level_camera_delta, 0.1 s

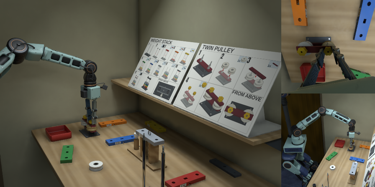R -260 534 1543, 0 100 0, 69 1 -72, 30. Camera 628, 0 25 97, 100 0 0

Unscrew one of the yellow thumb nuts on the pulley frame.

R500500500500500500483
